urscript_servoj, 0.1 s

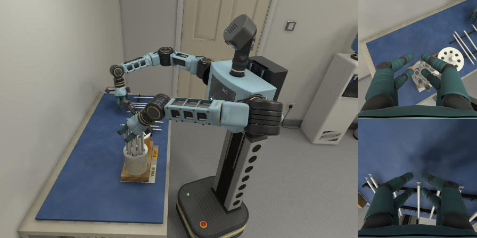R joints 90 66 -101 75 106 -82 120, 494 -406 57, -8 22 -97, -39 -90 -18, 14, tips 19 -15 131, 19 15 131, -19 15 131, -19 -16 131. L joints 132 37 -128 99 -56 37 -94, 567 69 249, 41 -49 -77, -77 -64 1, 14, tips 19 15 131, 19 -15 131, -19 -16 131, -19 16 131. Torso joints 683. Base. Camera 668 727 795, -35 -73 -58, -92 39 7
servoj([1.5682, 1.1476, -1.7541, 1.3136, 1.8528, -1.4339, 2.0926]) # right
rq_move(222) # right
set_thumb([0.019, -0.015, 0.131]) # right
set_index([0.019, 0.015, 0.131]) # right
set_middle([-0.019, 0.015, 0.131]) # right
set_ring([-0.019, -0.016, 0.131]) # right
servoj([2.2995, 0.6507, -2.2270, 1.7352, -0.9807, 0.6537, -1.6435]) # left
rq_move(223) # left
set_thumb([0.019, 0.015, 0.131]) # left
set_index([0.019, -0.015, 0.131]) # left
set_middle([-0.019, -0.016, 0.131]) # left
set_ring([-0.019, 0.016, 0.131]) # left
set_torso([0.683])
set_base([0.000, 0.000, 0.0000])

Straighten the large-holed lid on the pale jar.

rq_move(223) # right
set_thumb([0.019, -0.014, 0.131]) # right
rq_move(246) # left
set_thumb([0.019, 0.009, 0.131]) # left
set_index([0.019, -0.009, 0.131]) # left
set_middle([-0.019, -0.011, 0.131]) # left
set_ring([-0.019, 0.012, 0.131]) # left
set_base([0.000, 0.000, -0.0002])
